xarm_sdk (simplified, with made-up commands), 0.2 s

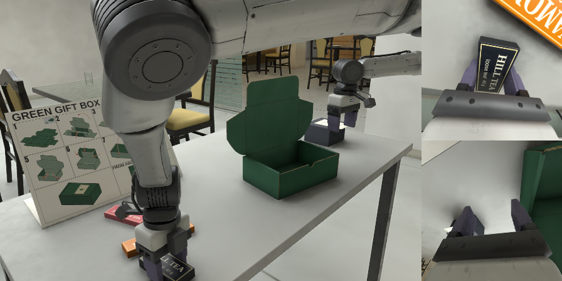R 494 -137 136, 1 0 -100, -8 100 0, 70. L 289 551 15, 0 0 -100, 37 -93 0, 51. Base. Camera -226 707 458, 84 -43 -33, -46 -89 -3
right.set_servo_cartesian([493.8, -136.5, 135.7, -179.9, 0.3, -175.3])
right.set_gripper_position(631)
left.set_servo_cartesian([289.1, 550.7, 15.3, 179.8, 0.2, 21.4])
left.set_gripper_position(459)
base.move(0.0, 0.0, 0.0)

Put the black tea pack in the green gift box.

left.set_servo_cartesian([289.2, 550.8, 15.3, 179.8, 0.2, 21.4])
left.set_gripper_position(444)
base.move(0.0, -0.1, 0.0)
